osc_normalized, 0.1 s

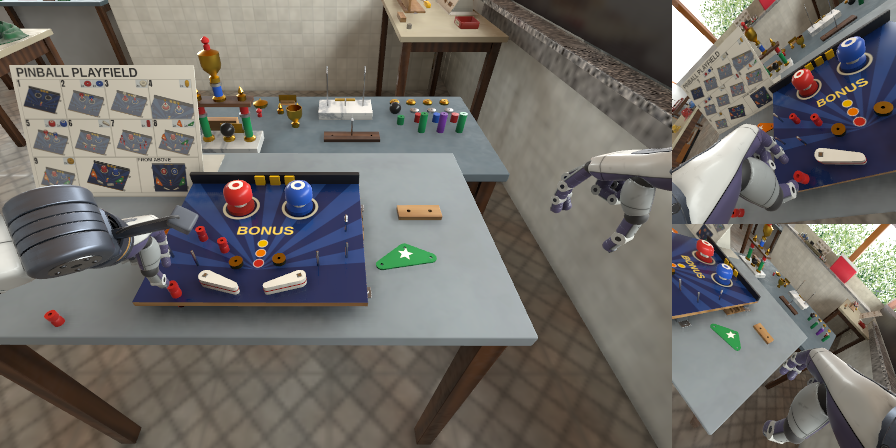R 382 -436 1007, 0 0 -100, 99 10 0, 67, tips 15 5 125, 24 88 126, 6 88 125, -10 40 66, -21 39 60. L 510 178 910, 1 0 -100, -100 -4 -1, 14, tips 15 -26 124, 15 -67 126, 6 -44 75, -10 -40 66, -21 -39 60. Base. Head -13 44. Camera 130 -18 1329, 70 -16 -70, -22 -98 0

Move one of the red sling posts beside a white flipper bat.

[0.000, 0.000, 0.000, 0.000, 0.000, 0.000, -0.41, 0.000, 0.000, 0.000, 0.000, 0.000, 0.000, 0.000, 0.000, 0.000, 0.000, 0.000, 0.000, 0.000, 0.000, 0.000, -0.005, -0.003, -0.063, 0.000, 0.000, 0.000, 0.70, 0.000, 0.000, 0.000, 0.000, 0.000, 0.000, 0.000, 0.000, 0.000, 0.000, 0.000, 0.000, 0.000, 0.000, 0.000, 0.000, 0.000, 0.000, 0.000, 0.000]
